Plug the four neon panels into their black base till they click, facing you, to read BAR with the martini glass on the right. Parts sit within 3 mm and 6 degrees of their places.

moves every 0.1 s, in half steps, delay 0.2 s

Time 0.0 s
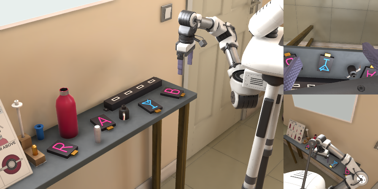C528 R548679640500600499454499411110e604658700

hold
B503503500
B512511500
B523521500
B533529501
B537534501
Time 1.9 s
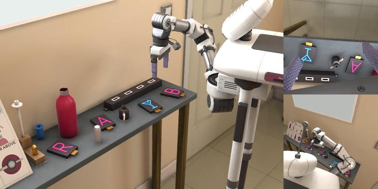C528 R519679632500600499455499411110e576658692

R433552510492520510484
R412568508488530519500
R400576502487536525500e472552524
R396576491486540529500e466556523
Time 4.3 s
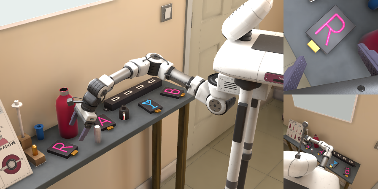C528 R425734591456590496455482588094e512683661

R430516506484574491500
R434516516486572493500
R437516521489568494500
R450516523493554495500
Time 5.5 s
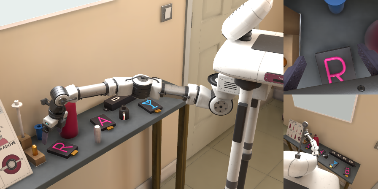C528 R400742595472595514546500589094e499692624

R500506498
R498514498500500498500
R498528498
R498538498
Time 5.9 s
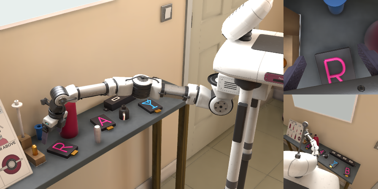C528 R399742595472595514546500589094e499693624

R500544500
R500542500
R500532500
R500520500
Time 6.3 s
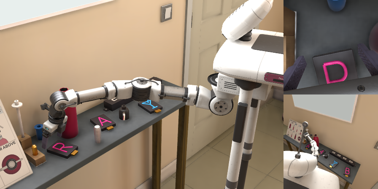C528 R399749595473595514546500589094e498696623

R500510502
hold
hold
R500500500502500500460
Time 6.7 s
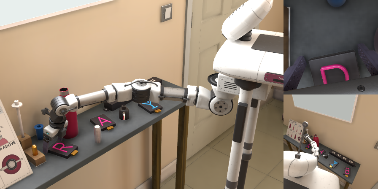C528 R399754595473595514546500589094e498698624

R500500500502500500460
R500500498500500500460
R500498500500500500460
R500498500500500500490
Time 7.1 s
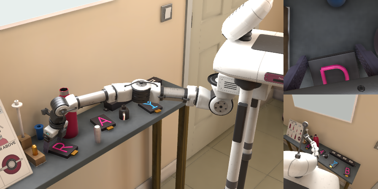C528 R399754595473595515546499589081e498698624

R500500500500500500490
R500500500500500500490
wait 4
R502496500500494498500
R502490500498486498500
R504474491491468498500
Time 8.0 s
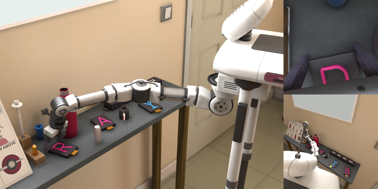C528 R399754595473595515546499589081e498698624

R504460479484452499500
R501444455471440506500
R495434436460438514500
R489422425452444524500
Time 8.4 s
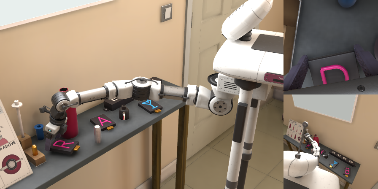C528 R400750593473596504527504596081e498697629

R484412422447452531500
R482402424446462538500
R482392430445470540500
R484384442445480542500
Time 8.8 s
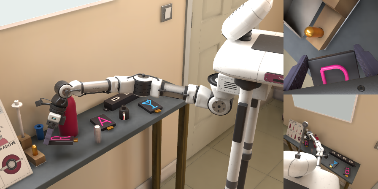C528 R398735579466586463485534593081e500698638

R486378454445488542500
R490374469443494542500
R491370486443498542500
R493370504443506538500
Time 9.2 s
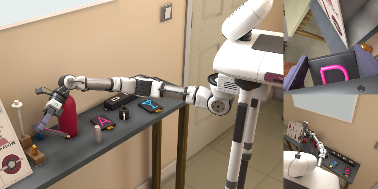C528 R394712566454553429458557570081e501704644

R496370519442510536500
R500374539443514532500
R503380555443518530500
R507390572442522526500
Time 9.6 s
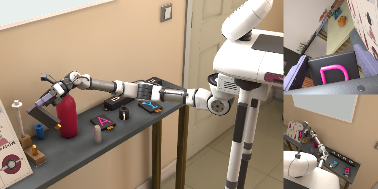C528 R392686566443508418442567547081e503714648

R510402588441524522500
R511418604442526518500
R513432614444530516500
R517450623447532511500
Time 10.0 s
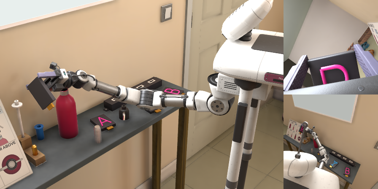C528 R393663579434466433435570528081e505725650

R524466626451534508500
R527492619468538504500
R530516606490544500500
R533536591513550495500
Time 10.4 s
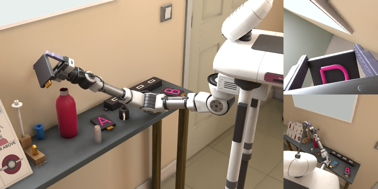C528 R396652604427441467433573516081e510731658

R541546581529554492500
R550550584531554490500
R558548592524552487500e570474573
R564544601514546487500e573480567
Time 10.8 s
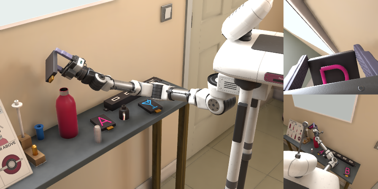C528 R404657624419442490444572541081e521725677

R569542606505542487500
R573546607501540484500
R577546605500538480500
R582548600499534478500e583492544
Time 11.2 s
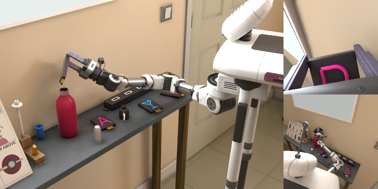C528 R417667645414450512468570564081e537721691

R583550597501532475500
R584552593503530473500
R588556590504530471500
R591554585508528468500e600474528
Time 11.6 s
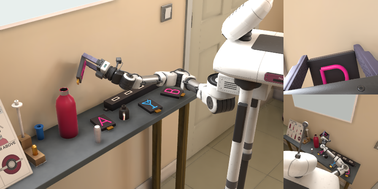C528 R433677665413464533497572570081e554720700

R592552581512524467500e607468523
R595550576515522464500e614458517
R599550574516520460500e618448508
R600548571520518457500
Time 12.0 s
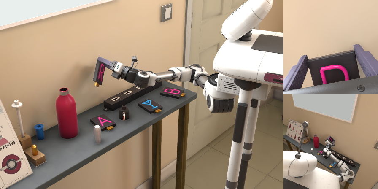C528 R451689683415481549526565571081e575716706

R602546569521516455500
R605544566521514455500
R607540566521514455500
R607536562519510455500
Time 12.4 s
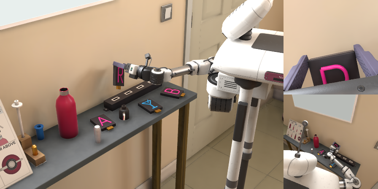C528 R472699698419498558552542574081e600705707

R602532557516508458500
R585526546512506467500
R564518534507506476500
R537510519505504485500
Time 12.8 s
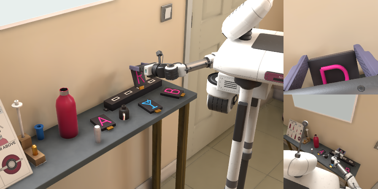C528 R494707711425514565566513574081e625690698

R518504510
R505502505502500498500
hold
hold
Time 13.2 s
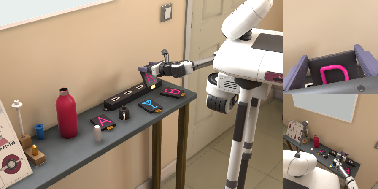C528 R503709716429520568569502572081e633683692

R500498498
R500498500
R498498502503500504500
R495500507508500509500
R488500513519500521500
